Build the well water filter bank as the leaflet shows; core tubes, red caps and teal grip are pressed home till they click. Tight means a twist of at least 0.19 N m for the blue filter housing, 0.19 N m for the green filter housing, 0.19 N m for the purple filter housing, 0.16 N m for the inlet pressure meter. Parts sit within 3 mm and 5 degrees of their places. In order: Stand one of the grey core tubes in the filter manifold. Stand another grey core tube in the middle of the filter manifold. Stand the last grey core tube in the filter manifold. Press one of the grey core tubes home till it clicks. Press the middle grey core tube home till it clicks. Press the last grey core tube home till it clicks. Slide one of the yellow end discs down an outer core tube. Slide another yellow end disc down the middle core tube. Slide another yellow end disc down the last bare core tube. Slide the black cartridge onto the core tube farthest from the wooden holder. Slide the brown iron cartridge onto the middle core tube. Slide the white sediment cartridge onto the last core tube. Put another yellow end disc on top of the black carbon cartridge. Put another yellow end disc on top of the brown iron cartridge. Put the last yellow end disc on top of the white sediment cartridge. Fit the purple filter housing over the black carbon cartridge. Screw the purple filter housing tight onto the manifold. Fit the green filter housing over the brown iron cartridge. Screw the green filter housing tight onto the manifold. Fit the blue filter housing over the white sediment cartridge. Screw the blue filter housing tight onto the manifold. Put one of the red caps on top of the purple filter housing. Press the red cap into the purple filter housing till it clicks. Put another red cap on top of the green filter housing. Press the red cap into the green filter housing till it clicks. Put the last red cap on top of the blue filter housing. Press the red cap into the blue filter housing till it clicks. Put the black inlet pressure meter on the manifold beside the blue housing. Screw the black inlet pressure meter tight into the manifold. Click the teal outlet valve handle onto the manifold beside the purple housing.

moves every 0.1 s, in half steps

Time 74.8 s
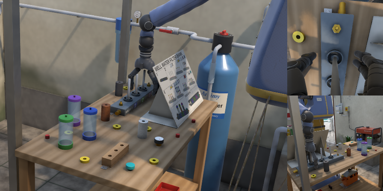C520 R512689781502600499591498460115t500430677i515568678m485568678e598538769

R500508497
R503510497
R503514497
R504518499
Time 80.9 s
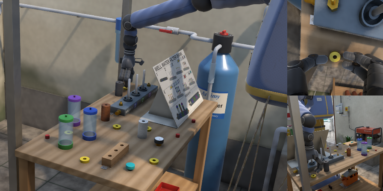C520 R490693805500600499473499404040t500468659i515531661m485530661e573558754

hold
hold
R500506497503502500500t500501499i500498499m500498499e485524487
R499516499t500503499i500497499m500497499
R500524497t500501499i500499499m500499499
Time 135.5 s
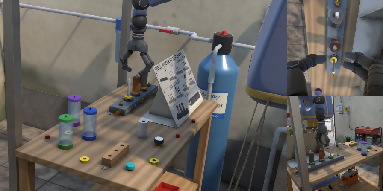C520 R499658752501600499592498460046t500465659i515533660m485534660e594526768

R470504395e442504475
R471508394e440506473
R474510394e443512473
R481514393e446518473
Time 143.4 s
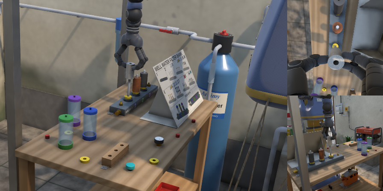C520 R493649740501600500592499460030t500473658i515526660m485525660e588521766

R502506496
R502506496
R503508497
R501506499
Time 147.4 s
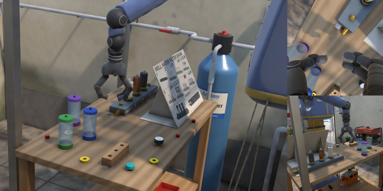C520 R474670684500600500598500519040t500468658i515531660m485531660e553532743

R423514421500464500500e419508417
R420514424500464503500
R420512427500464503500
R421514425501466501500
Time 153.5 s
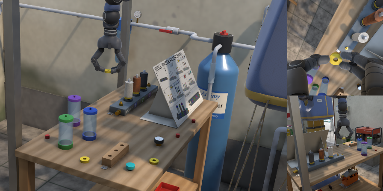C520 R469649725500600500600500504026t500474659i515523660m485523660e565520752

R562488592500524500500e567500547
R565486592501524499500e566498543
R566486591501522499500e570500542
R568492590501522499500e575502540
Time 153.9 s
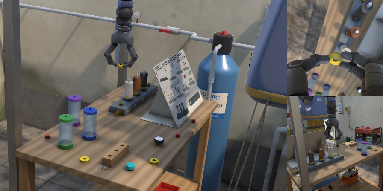C520 R481648742500600500599500489026t500474659i515523660m485523660e581519762

R567486588500522500500e573496536
R568486587500520500500
R569490588501518499500
R569496588501518499500
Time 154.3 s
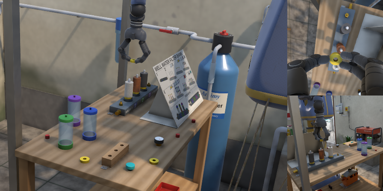C520 R496646762500600500596500474026t500474659i515523660m485523660e598518769

R568510587501518499500
R563524581501516499500e552516518
R544544554500510500500e524526508
R523556528500506500500e503530503
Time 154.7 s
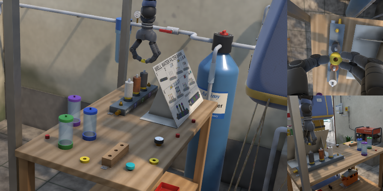C520 R510650779500600500593500462026t500474659i515523660m485523660e610521773

R507548507
R501528499501502501500
R500514494
R502504496
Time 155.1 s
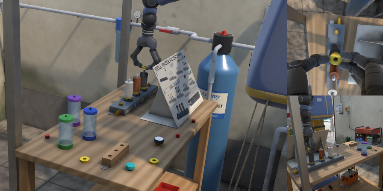C520 R511660782500600500592500460026t500474659i515523660m485523660e609525773

hold
hold
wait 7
R502496496
hold
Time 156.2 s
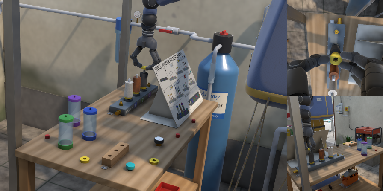C520 R511660782500600500592500460026t500474659i515523660m485523660e609525773

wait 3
R500498497
R500500497
R500504497
R500506497
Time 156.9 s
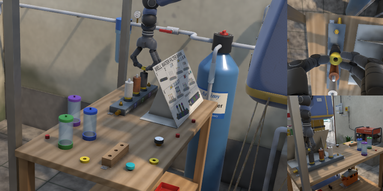C520 R511660782500600500592500460026t500474659i515523660m485523660e609526773

R500506497t500503499m500496497
R502506496
R502506496
R501504499
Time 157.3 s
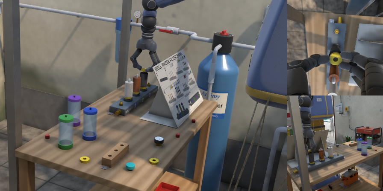C520 R511663781500600500592500460026t500474659i515523660m485522659e608527773

R501500499
hold
hold
R502502496
R502508496t500503499m500497499
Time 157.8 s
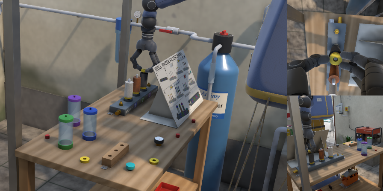C520 R511663782500600500592500460026t500474659i515523660m485523659e608527773

R500508497t500501500i500499500m500499500
R500504497t500499500i500501500m500501500
Rt500498500i500502500m500502500
Rt500496500i500504500m500504500
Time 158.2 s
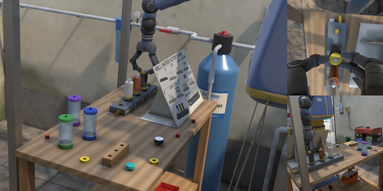C520 R511666781500600500592500460029t500472659i515524660m485524659e607528773

Rt500495500i500505500m500505500
Ri500506500m500505500
Rm500504501
hold
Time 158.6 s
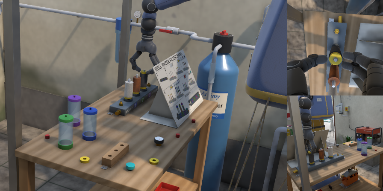C520 R511666781500600500592500460039t500468659i515530660m485529660e607528773

R501494499
R501476499m500501500
R500456494
R494444473
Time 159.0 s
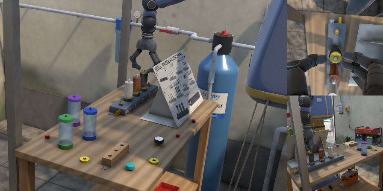C520 R511663782500600500592500460040t500467659i515531660m485530660e609527773

R486446446
R477462418
R468482399499500499500e458496487
R466502391e447498483
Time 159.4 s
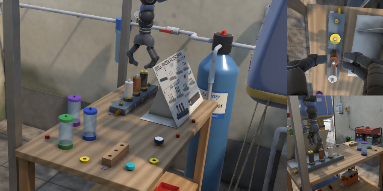C520 R506654766499600500592501460041t500467659i515531660m485530660e605523772

R467510389
R467512389
R470518390
R470516390
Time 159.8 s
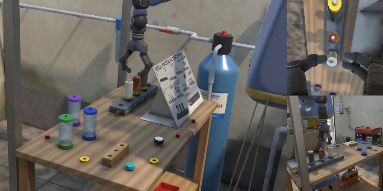C520 R498657744500600500592500460041t500467659i515531660m485530660e593525768

R468516391e436518471
R467514389e432512467
R468514391
R470516390
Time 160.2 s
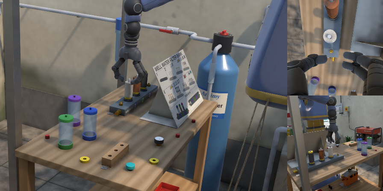C520 R491661721500600500592500460041t500467659i515531660m485530660e579528761

R474516388
R483518389
R491518389e441522459
R503518387e449518462
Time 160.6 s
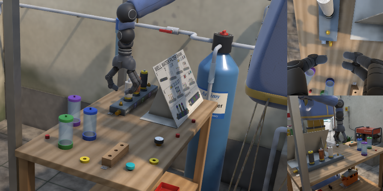C520 R486666698500600500592500460041t500467659i515531660m485530660e566533753

R510516386
R520516388
R531518388
R541518393
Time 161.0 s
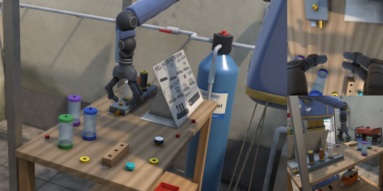C520 R489670674500600500592500460041t500467659i515531660m485530660e556538745

R546516396e465526464
R552516399e466522466
R553516401
R556518398
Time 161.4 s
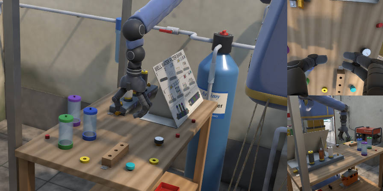C520 R498673655500600500592500460041t500467659i515531660m485530660e548543737

R553516398
R554518399
R553518401
R554518399e459534437
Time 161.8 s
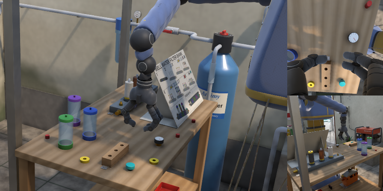C520 R509677634500600500592500460041t500467659i515531660m485530660e539551725

R552520399e458534430
R553524398e460540426
R551530405
R542536424
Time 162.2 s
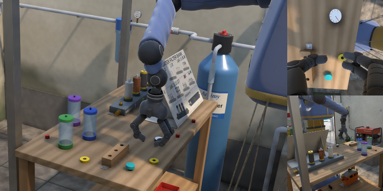C520 R520683610500600500592500460041t500467659i515531660m485530660e530559710

R528542448
R514536474
R505526490
R501516499
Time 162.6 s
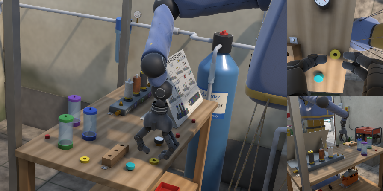C520 R524691604500600500592500460041t500467659i515531660m485530660e528567703

R501508499
hold
hold
R500498497
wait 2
R501500499
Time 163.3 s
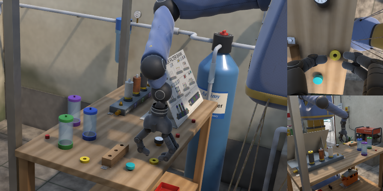C520 R524692604500600500592500460041t500467659i515531660m485530660e528568703

hold
R500500497
hold
hold
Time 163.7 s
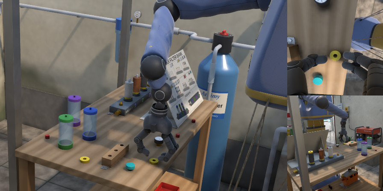C520 R524693604500600500592500460041t500467659i515531660m485530660e528568703

R501508499t500502500i500499500m500499500
R500520497t500504498i500497499m500497499
R500528497t500502500i500499500m500499500
R501526499t500503499i500498499m500498499
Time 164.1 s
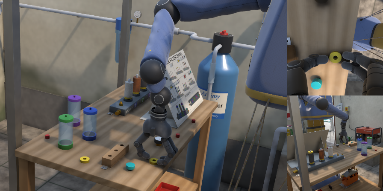C520 R524697603500600500592500460036t500470658i515529660m485529660e529570703

R501518499t500503500i500495500m500495500
R501508499t500504500
Rm500496501
Rt500503501i500496501m500496501
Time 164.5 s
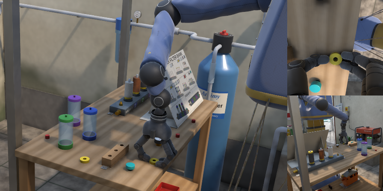C520 R524699604500600500592500460029t500473658i515525659m485524659e530572703

Rt500498501i500501501m500496501
Rm500496501
Rt500497500m500495500
Rt500500501i500500501m500500501
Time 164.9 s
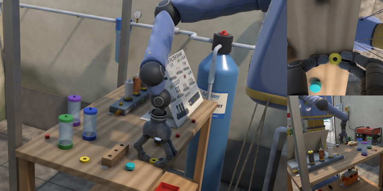C520 R524699604500600500592500460028t500472658i515525659m485520660e530572703

Rt500503499i500499500m500500499
Rt500505499i500498500m500499500
R501500499i500497499m500498499
R501488499t500504499i500497500
R501472501t500504499m500497499
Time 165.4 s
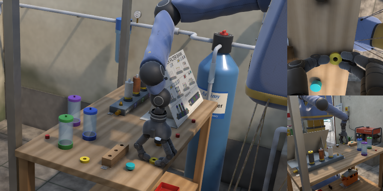C520 R524698604500600500592500460026t500474658i515524659m485521660e530572703

R495452515t500503499e498460518
R487442533i500497499
R477440561t500503499
R471448584
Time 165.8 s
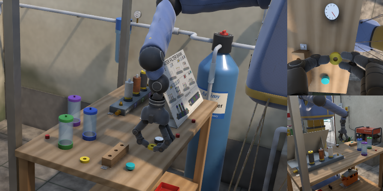C520 R520686614500600500592500460025t500475658i515524660m485521660e531562711

R464458597t500504499i500496499m500496499
R463466602
R461472600e549454577
R460474601
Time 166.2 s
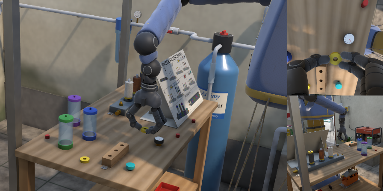C520 R512679636500600499592500460025t500474658i515523660m485521660e541552728

R461474600
R463474602
R463476602
R461476603
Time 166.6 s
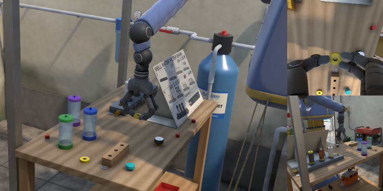C520 R505675658500600499592500460025t500474658i515523660m485521660e552544741

R461474603503500500500e545464546
R463474602e542466540
R461474603e542470537
R464474603
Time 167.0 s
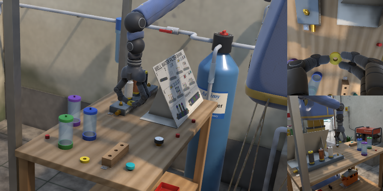C520 R497670681500600500592500460025t500474658i515523660m485521660e562537750

R468476602
R469474606
R478474607
R485472605e541478527
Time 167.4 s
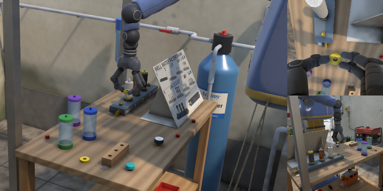C520 R492666701501600500592499460025t500474658i515523660m485521660e571533756

R493472609e543476529
R501474608e544480528
R512478608e551488529
R516470607e552482528
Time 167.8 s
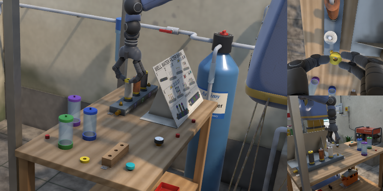C520 R492660728500600500592500460025t500474658i515523660m485521660e581527762

R528478605e555490528
R529474606e558490528
R532476603e555490525
R532478601e549490521
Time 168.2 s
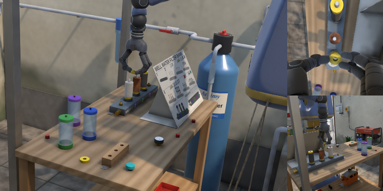C520 R499656750500600500592500460025t500474658i515523660m485521660e594524768

R525492578e531494513
R516508550e513506505
R507518523
R503518506
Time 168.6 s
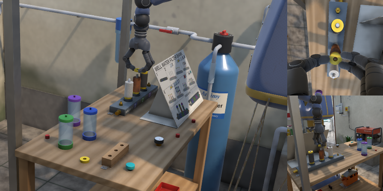C520 R502658761500600500592500460025t500474658i515523660m485521660e599524770

R500512497
R502506496
hold
R503498497
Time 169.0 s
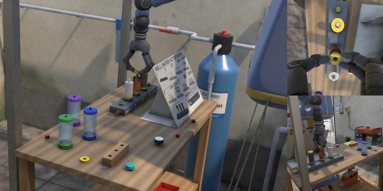C520 R502660761500600500592500460025t500474658i515523660m485521660e599525770

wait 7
R502496496
hold
hold
R503496497
hold
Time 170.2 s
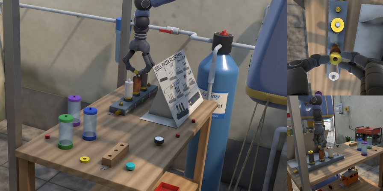C520 R502660760500600500592500460025t500474658i515523660m485521660e599525770

hold
R500498497
R500500497499500501500
R500502497
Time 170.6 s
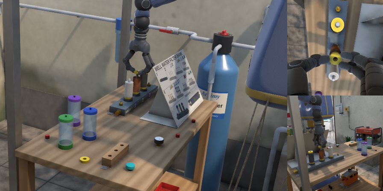C520 R502660760500600500592500460025t500474658i515523660m485521660e599526770

R501504499
R502506496
R502506496
R500506497
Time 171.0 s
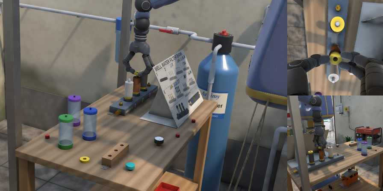C520 R502662760500600499592500460025t500474658i515523660m485521660e599527770

R500506497
hold
hold
hold
R501504499
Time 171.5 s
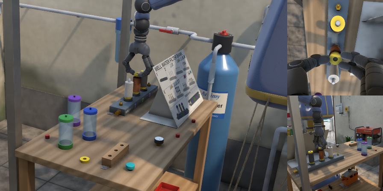C520 R502663760500600499592500460025t500474658i515523660m485521660e599527770

R501510499t500503499i500497499m500497499
R500508497t500501500i500499500m500499500
R500502497t500499500i500501500m500501500
R503500497t500498500i500502500m500502500
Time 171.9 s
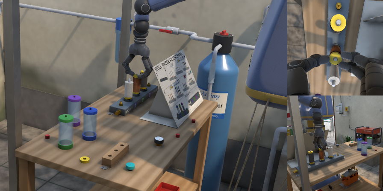C520 R502665760500600499592500460026t500474659i515524660m485521660e598528770

R503498497t500497500i500504500m500504500
Rt500495500i500505500m500505500
Rt500495500i500506500m500508500
Ri500503500
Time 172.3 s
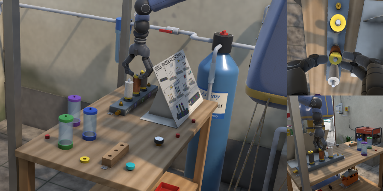C520 R502665760500600499592500460034t500470659i515528660m485525660e598529770

Rt500499500i500502500
hold
R502490496
R503470497
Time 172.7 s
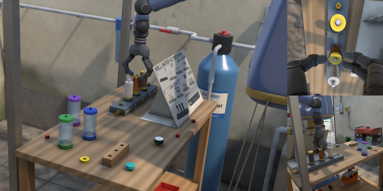C520 R502665760500600499592500460040t500468659i515531660m485530660e598528770

R499456484
R494456452500504500500
R490468417499506499500e474492489
R489484396500508497500e462498488
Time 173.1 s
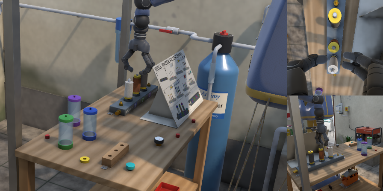C520 R501658754499600499591500458040t500468659i515531660m485530660e598525770

R487494388501508499500
R487502385500510500500
R488502389499510499500
R489502399499510499500
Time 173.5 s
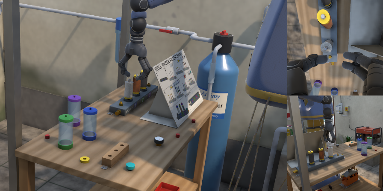C520 R498657731500600500588500452040t500468659i515531660m485530660e588527766

R489502399499510501500
R489504399499510501500e450508475
R490502393500510500500e441506467
R487502390500512500500e437512463
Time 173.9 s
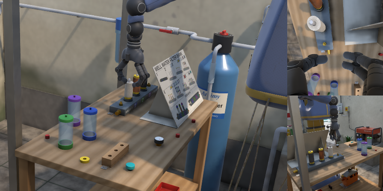C520 R495659707500600500584500445040t500468659i515531660m485530660e577529760

R485502389499512499500e437520460
R483504389499512499500e436520456
R480504386500514500500e434522452
R477504386499514501500e433520447
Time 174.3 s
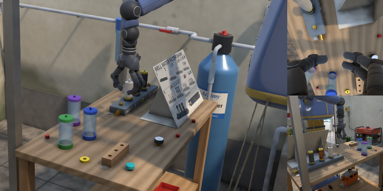C520 R490660684500600500578500437040t500468659i515531660m485530660e563532751

R474506386500514500500e429520440
R471504388500514500500e432524437
R469504388500514500500e432524432
R467504387500514500500e433522429
